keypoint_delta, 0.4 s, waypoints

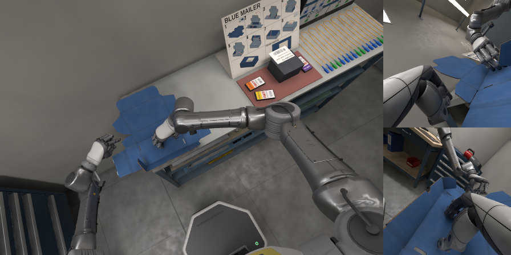R -168 888 280, 0 100 0, -90 0 -44, 60, tips 12 13 134, 25 89 135, 7 89 135, -11 89 131. L -406 867 283, 36 66 66, -30 75 -59, 0, tips 23 -48 87, 19 -51 134, 6 -47 80, -11 -43 71. Base. Camera 1786, -6 93 36, 100 7 0

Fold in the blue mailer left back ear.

R502506500495500496504500500t500501500i500500500m500501501r500500500 L540495474496503499497503500t500499500i500500500m500500500r500500500 B500500500
